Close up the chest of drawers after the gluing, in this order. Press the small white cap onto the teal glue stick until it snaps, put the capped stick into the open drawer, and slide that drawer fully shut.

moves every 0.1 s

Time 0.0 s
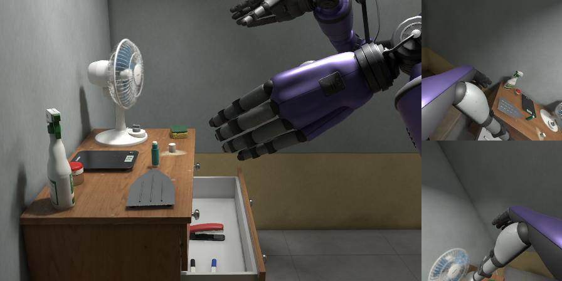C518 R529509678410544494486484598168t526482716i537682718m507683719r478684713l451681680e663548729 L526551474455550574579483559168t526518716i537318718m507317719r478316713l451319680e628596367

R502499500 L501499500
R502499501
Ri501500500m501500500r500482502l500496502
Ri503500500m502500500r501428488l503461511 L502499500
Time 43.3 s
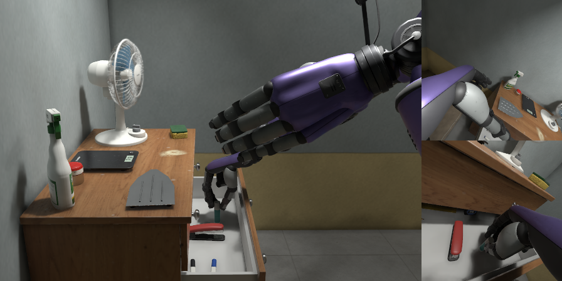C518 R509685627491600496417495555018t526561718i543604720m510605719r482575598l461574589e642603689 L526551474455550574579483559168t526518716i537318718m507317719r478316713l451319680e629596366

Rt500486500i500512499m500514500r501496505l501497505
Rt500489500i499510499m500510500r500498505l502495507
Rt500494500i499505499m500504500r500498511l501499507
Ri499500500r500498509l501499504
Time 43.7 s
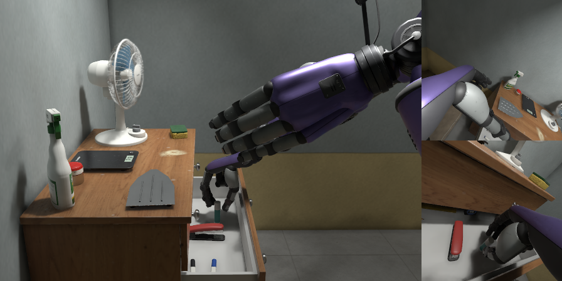C518 R509685627491600496417495555041t526549718i542615719m511616719r482572606l462569596e642603689 L526551474455550574579483559168t526518716i537318718m507317719r478316713l451319680e629596366

R501495500r500499504l501500503
R501482500r500500504l501500503
R501468500r500500504l501500503
R501458500l501500503e487489501
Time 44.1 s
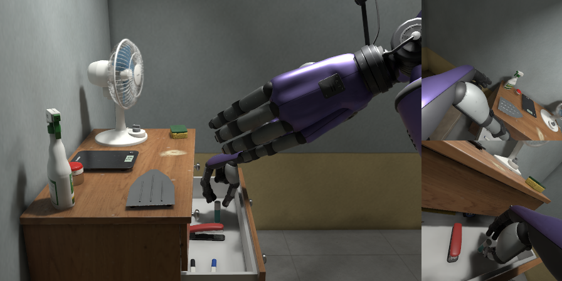C518 R509678627490599495417494555040t526549718i542615719m510615719r483571613l462569600e642602691 L526551474455550574579483559168t526518716i537318718m507317719r478316713l451319680e629596366

R505457498r500500502l501500503e487489501
R515464491501500501500l501500503e494494501
R529476483501500503500l501499502
R541490476501500504500
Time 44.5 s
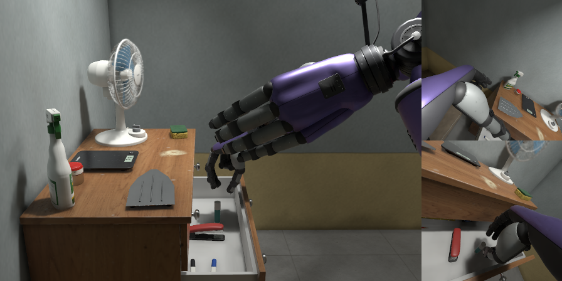C518 R515663624487599496417491556040t526549718i542615719m510615719r483571615l463569604e643598695 L526551474455550574579483559168t526518716i537318718m507317719r478316713l451319680e629596366

R547500473501500505500
R549505471501500505500e515516495
R550505471501500505500e514515494
R550504471501499504500e513517491
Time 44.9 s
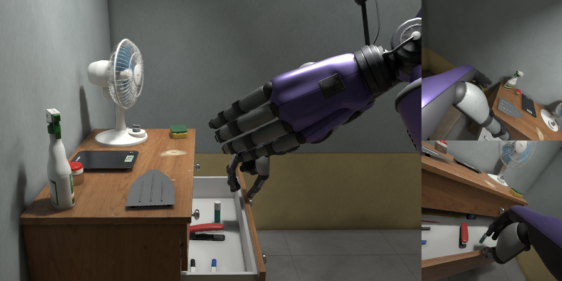C518 R535663612476597498419481556039t526549718i542615719m510615719r483571615l463568604e652604695 L526551474455550574579483559168t526518716i537318718m507317719r478316713l451319680e629596366

R550505470500499504500e513519489
R550507471500500504500e513521486
R546513473501500504500e514521484
R535529479501500503500e515520484
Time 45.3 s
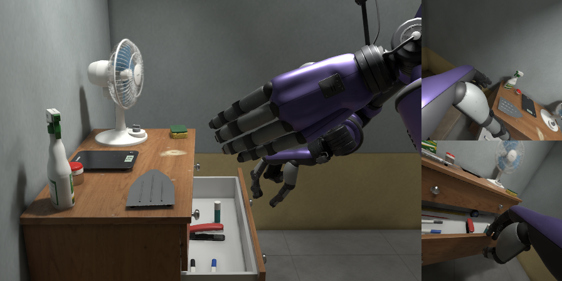C518 R555666600467594499421473556039t526549718i542615719m510615719r483571615l463568604e661612692 L526551474455550574579483559168t526518716i537318718m507317719r478316713l451319680e629596366

R522545487500500503500e515518486
R510555494500499502500e513515489
R504555498500499502500e510512490
R501551499499500503500e508510490
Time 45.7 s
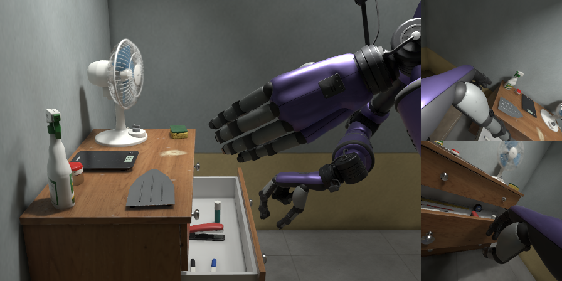C518 R560687597462592500423468555039t526549718i542615719m510615719r483571615l463568604e668619687 L526552474455550574579483559168t526518716i537318718m507317719r478316713l451319680e629596366

R501546499499500502500e505510489
R497537500e501508489
R495525500500499500500e497506491
R497511500e495503494
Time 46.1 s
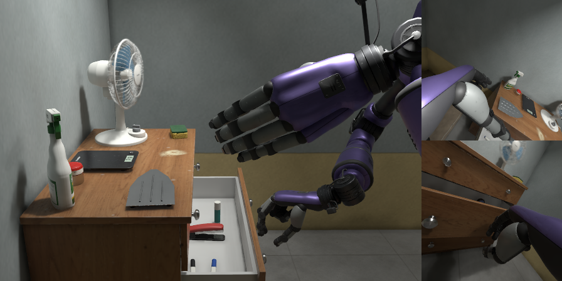C518 R558703596459591500424466555039t526549718i542615719m510615719r483571615l463568604e671622683 L526551474455550574579483559168t526518716i537318718m507317719r478316713l451319680e629596366

R501502500499500500500e495501497
hold
hold
R493500500
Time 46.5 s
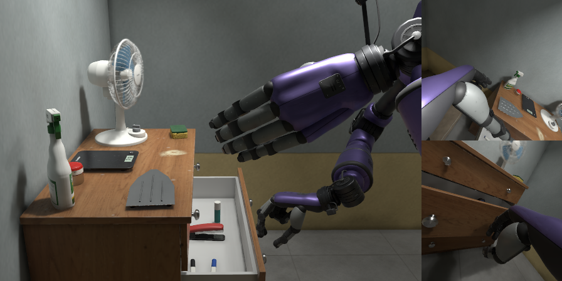C518 R558704596459591499424466555039t526549718i542615719m510615719r483571615l463568604e671622683 L526551474455550574579483559168t526518716i537318718m507317719r478316713l451319680e629596366

R485500499
R481500499
R481499500
R476498500500500500500e481500490
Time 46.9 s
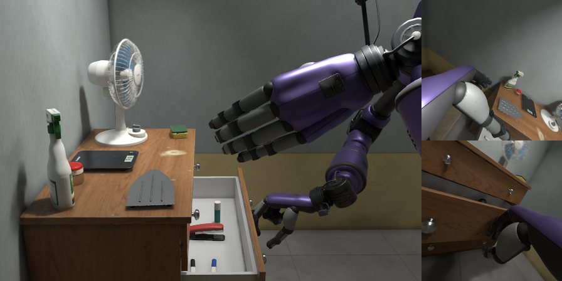C518 R551704596460591499424467555037t526549718i540610718m510615719r483571615l463568604e667623681 L526551474455550574579483559168t526518716i537318718m507317719r478316713l451319680e629596366

R468498499e476500488
R456500497i503512503m501501501e471500484
R450499497i504515503e468499482
R450499498i504517503e467497482
